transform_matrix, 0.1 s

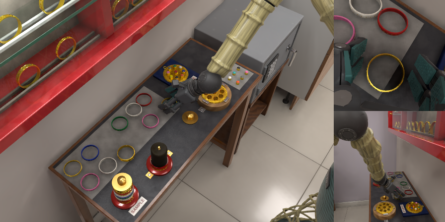R 783 -259 29, 68 2 -73, 3 -100 0, 80. Base. Camera 479 608 1193, 20 -56 -80, -94 -34 0
matrix: 0.732 0.032 0.680 0.783 0.025 -0.999 0.020 -0.259 0.681 0.003 -0.733 0.029; gripper: 0.080
base: 0.000 0.000 0.000

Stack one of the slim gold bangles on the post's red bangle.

matrix: 0.730 0.032 0.682 0.784 0.030 -0.999 0.014 -0.259 0.682 0.011 -0.731 0.030; gripper: 0.063
